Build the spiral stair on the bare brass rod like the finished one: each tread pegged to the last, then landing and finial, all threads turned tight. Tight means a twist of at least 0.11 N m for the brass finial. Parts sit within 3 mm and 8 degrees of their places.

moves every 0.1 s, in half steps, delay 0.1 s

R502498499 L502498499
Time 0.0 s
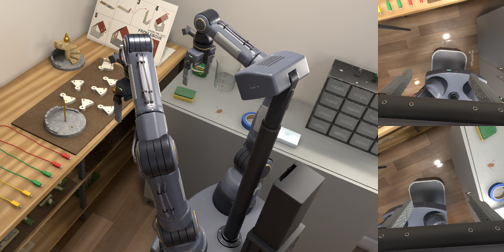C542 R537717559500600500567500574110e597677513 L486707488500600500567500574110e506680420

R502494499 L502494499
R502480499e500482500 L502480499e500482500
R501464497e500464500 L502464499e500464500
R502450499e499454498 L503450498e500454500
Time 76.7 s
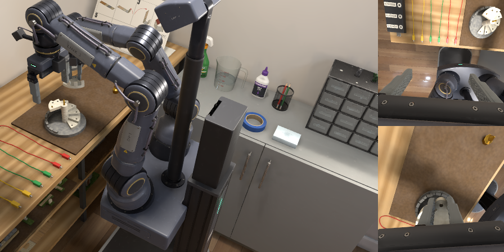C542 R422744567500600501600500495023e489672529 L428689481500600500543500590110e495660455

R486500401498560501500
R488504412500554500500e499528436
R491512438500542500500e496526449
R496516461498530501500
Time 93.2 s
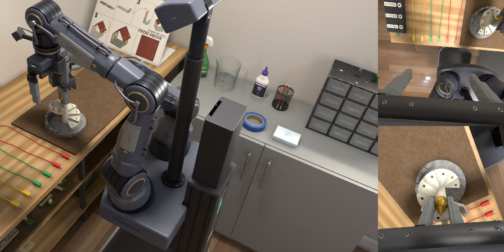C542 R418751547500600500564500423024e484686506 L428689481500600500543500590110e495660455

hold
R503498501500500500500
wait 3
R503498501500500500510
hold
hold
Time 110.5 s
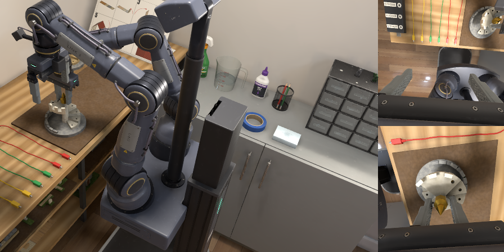C542 R418752547501600500404500527034e492667546 L428689481500600500543500590110e495660455

R503500501500384500500
R502500499500386500500
R502498499500384500500
R503498501500386500500e499502531
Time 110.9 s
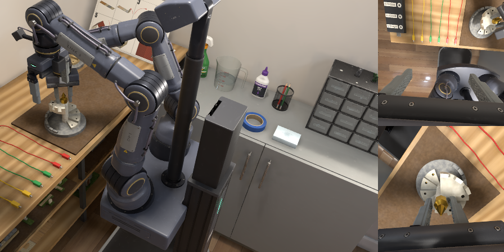C542 R418752547500600500416500446034e492667554 L428689481500600500543500590110e495660455

R503498501500388500500
R502498499498400501500
R500498500498418501466
R503500501500452500500
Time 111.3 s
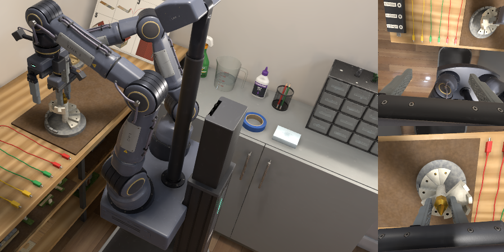C542 R418752547500600500476500403034e491668559 L428689481500600500543500590110e495660455

hold
hold
R503498501
hold
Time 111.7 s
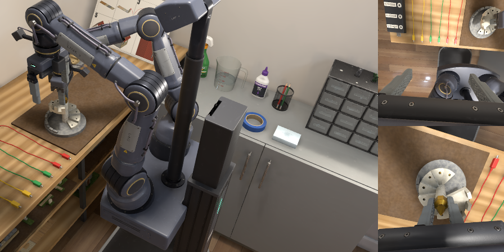C542 R418752547500600500491500400024e491668560 L428689481500600500543500590110e495660455

hold
R503498501500522500500e502498487
R503498501500550500500
R503498501500580500500
R503498501500602500500
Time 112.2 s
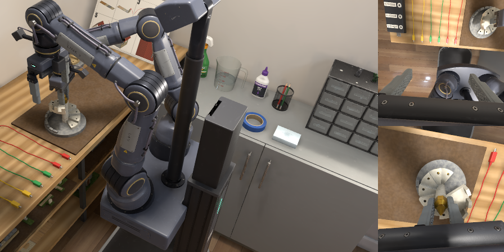C542 R418752547500600500467500406024e491668557 L428689481500600500543500590110e495660455

R503498501500610500500
R503498501500612500500e502498464
R503498501500616500500
R503498501500612500500
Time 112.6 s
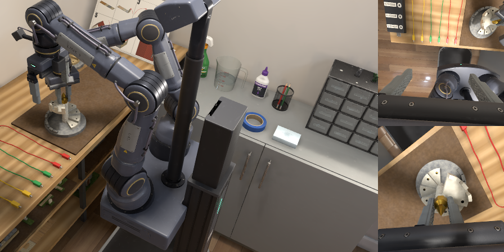C542 R418752547500600500409500459024e492667550 L428689481500600500543500590110e495660455

R503498501500614500500
R503498501500614500500e499502459
R503498501500612500500
R503498501500614500500
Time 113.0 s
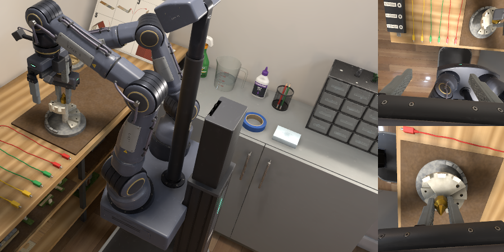C542 R418752547500600500408500540024e492668543 L428689481500600500543500590110e495660455

R503498501500614500500
R503498501500614500500e494508455
R501498502500616500500
R501498502500612500500
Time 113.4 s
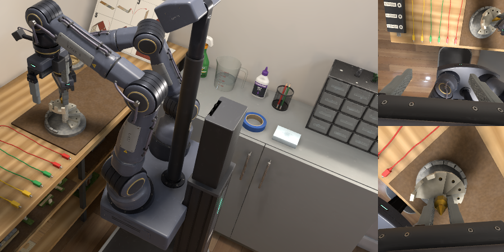C542 R418752547500600500468500595024e492669534 L428689481500600500543500590110e495660455

R501498502500612500500
R501500502500616500500e492518451
R503500501500614500500
R503500501500616500500
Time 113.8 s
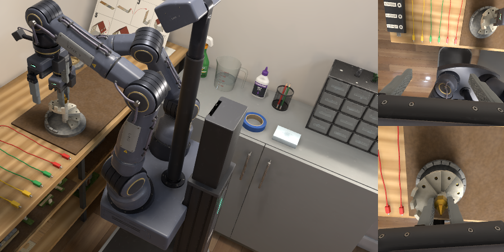C542 R418752547500600500548500588024e490672525 L428689481500600500543500590110e495660455

R503500501500614500500e488526456
R503500501500616500500
R503500501500614500500
R503500501500614500500e485530458
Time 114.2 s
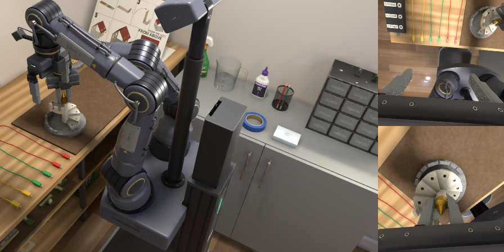C542 R418752547500600500597500524024e488677516 L428689481500600500543500590110e495660455

R504500502500614500500
R504500502500612500500
R504500502500598500500e485532467
R503500501500580500500
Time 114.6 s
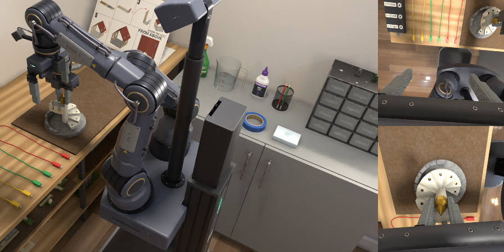C542 R418752547500600500583500445024e485684508 L428689481500600500543500590110e495660455

R503498501500550500500
hold
hold
R504498502500500500510
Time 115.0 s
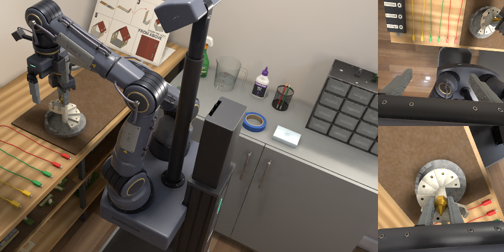C542 R418752547500600500564500423024e484686506 L428689481500600500543500590110e495660455

hold
hold
hold
hold
hold
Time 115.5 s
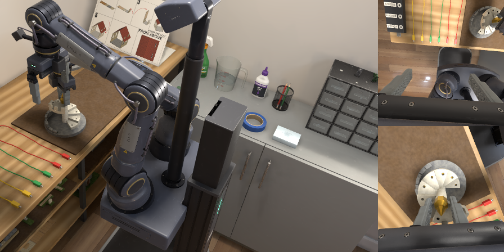C542 R418752547500600500564500423034e485686506 L428689481500600500543500590110e495660455

R502500499500498500500
R502500499500476500500
R503498501500448500500
R503498501500418500500e509476523
R503498501500398500500
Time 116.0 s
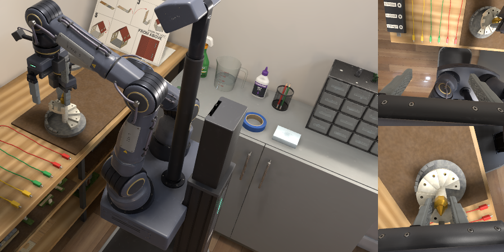C542 R418752547500600500581500441034e486683509 L428689481500600500543500590110e495660455

R503498501500384500500
R503498501498384501500e514470540
R503498501498382501500
R503498501500384500500
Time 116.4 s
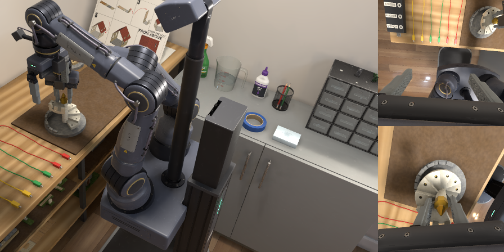C542 R418752547500600500598500520034e488676518 L428689481500600500543500590110e495660455

R502496499500384500500e511476542
R502498499500384500500
R503498501500384500500
R503498501500384500500e507482544
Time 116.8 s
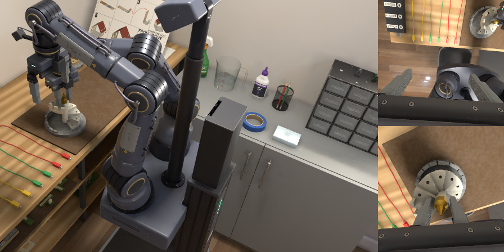C542 R418752547501600500549500587034e490671527 L428689481500600500543500590110e495660455

R503498501500384500500
R503498501500384500500e505488541
R503498501498386501500
R502498499498382501500
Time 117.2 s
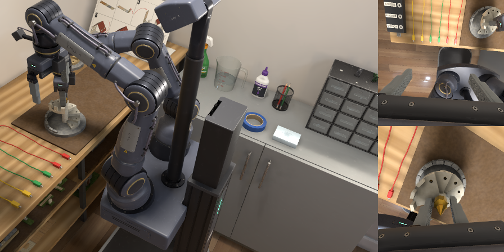C542 R418752547500600500467500594034e492668537 L428689481500600500543500590110e495660455

R503498501500384500500e502494538
R503498501501386502500
R502498499500398500500
R503498501500420500466
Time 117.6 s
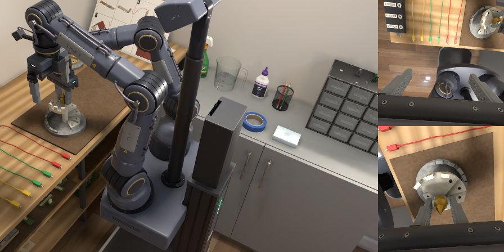C542 R418752547500600500408500538034e492667545 L428689481500600500543500590110e495660455

R502498499500450500500
hold
R502498499
hold
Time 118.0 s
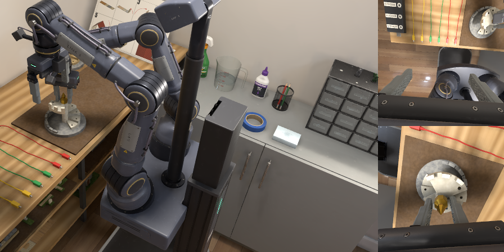C542 R418752547500600500400500509024e492667547 L428689481500600500543500590110e495660455

hold
hold
R503498501500524500500
R503498501500554500500e500500477
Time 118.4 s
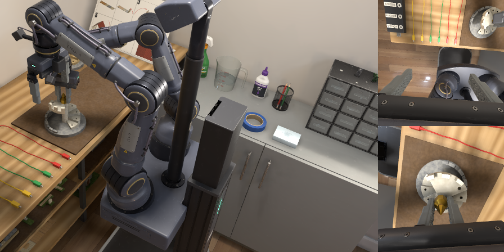C542 R418752547500600500401500515024e492667547 L428689481500600500543500590110e495660455

R503500501500584500500
R503500501500604500500
R503500501500618500500e498506457
R503500501500620500500
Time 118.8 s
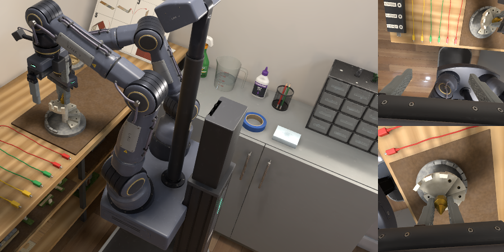C542 R418752547500600500436500576024e492668539 L428689481500600500543500590110e495660455

R503500501500620500500
R503500501500620500500e495514452
R503500501500620500500
R503500501500618500500
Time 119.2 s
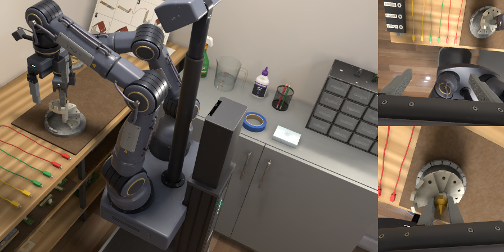C542 R418752547500600500518500598024e491670529 L428689481500600500543500590110e495660455

R503500501500618500500e490520452
R503500501500618500500
R503500501500604500500
R503500501500586500500
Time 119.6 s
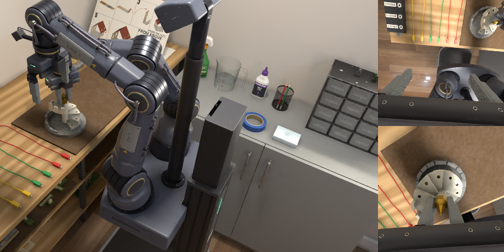C542 R418752547500600500585500553024e490674520 L428689481500600500543500590110e495660455

R503500501500566500500e490518471
R503500501500554500500
R503500501500548500500
R503500501500548500500
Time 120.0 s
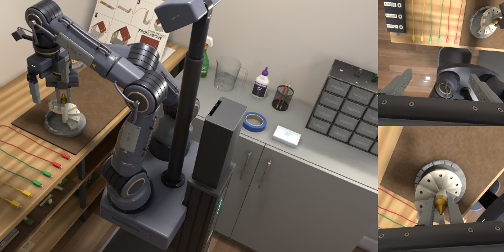C542 R418752547500600500599500512024e488677515 L428689481500600500543500590110e495660455

R503500501500548500500
R503500501500548500500
R503500501500546500500
R503498501500546500500e492516482
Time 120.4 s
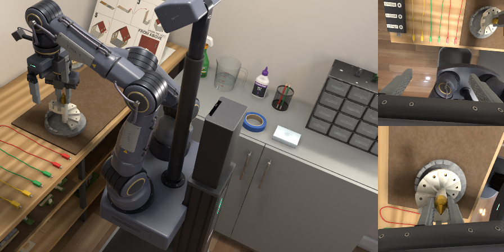C542 R418752547500600500598500478024e487680512 L428689481500600500543500590110e495660455

R503498501500534500500
hold
hold
R503498501500520500500
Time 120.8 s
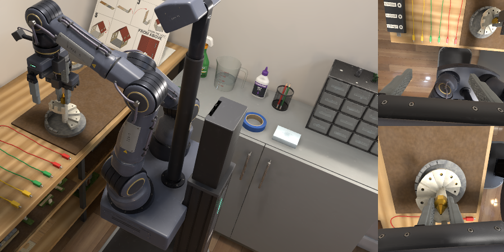C542 R418752547500600500593500464024e487681510 L428689481500600500543500590110e495660455

R503498501500536500500
R503498501500528500500
hold
hold
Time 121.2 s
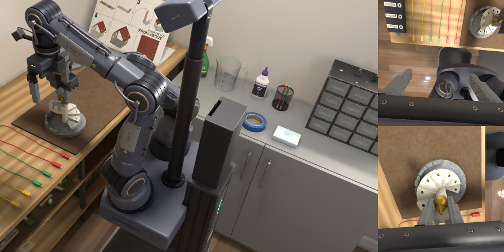C542 R418752547500600500586500449024e486682509 L428689481500600500543500590110e495660455

R503498501500502500512
hold
hold
hold
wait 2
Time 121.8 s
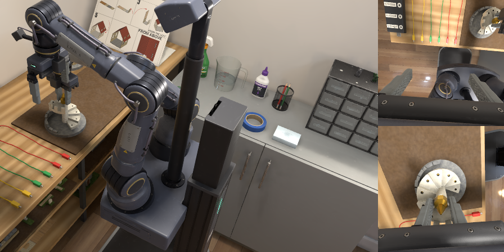C542 R418752547500600500586500448036e486682509 L428689481500600500543500590110e495660455

R503500501
Re504484519
Re512468540
R504498502500500500500e515462554
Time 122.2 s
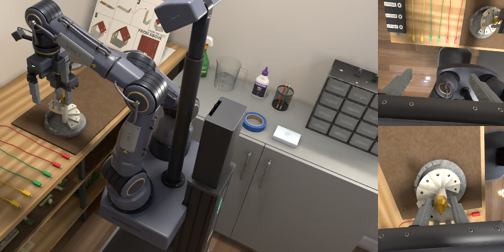C542 R418752547500600500586500448036e487679513 L428689481500600500543500590110e495660455

R503498501e514464555
Re512468556
Re512472556
R503496501500500500514e510476557
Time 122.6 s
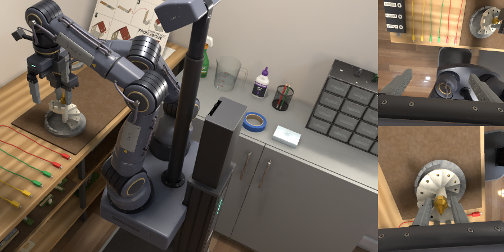C542 R418752547500600500586500448036e489674521 L428689481500600500543500590110e495660455

R503478501e514478547
R503454501e515484530
R508428498
R514410492
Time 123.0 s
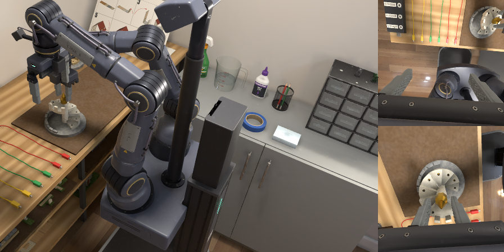C542 R418743547500600500586500448050e494669532 L428689481500600500543500590110e495660455

R542416480
R573436466
R591456458
R591468458
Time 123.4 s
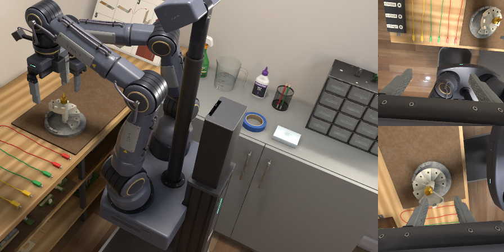C542 R431729540500600500586500448050e509663533 L428689481500600500543500590110e495660455

R575478465
R553484476500500500500
R530490487
R511496496
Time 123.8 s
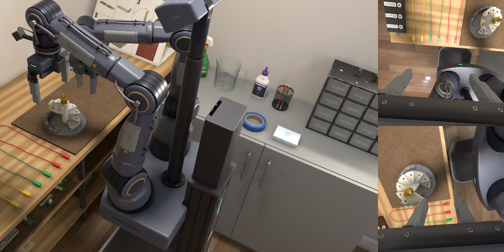C542 R443725535500600500586500448050e521661536 L428689481500600500543500590110e495660455

R502500499
hold
hold
hold
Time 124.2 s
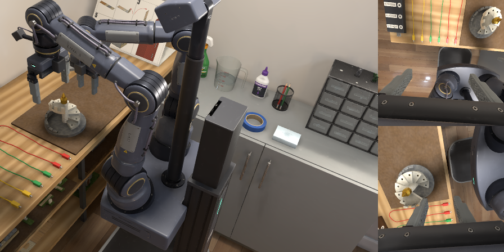C542 R443726535500600500586500448050e521661536 L428689481500600500543500590110e495660455

hold
hold
hold
hold
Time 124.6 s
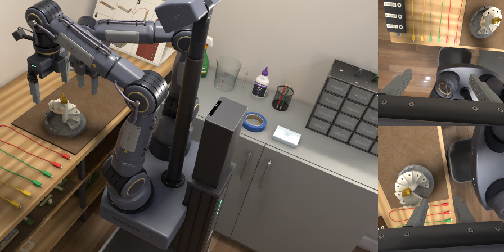C542 R443726535500600500586500448050e521661536 L428689481500600500543500590110e495660455

hold
hold
hold
hold
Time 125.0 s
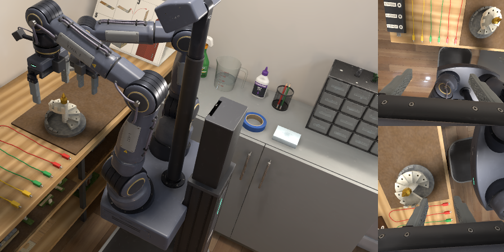C542 R443726535500600500586500448050e521661536 L428689481500600500543500590110e495660455

done
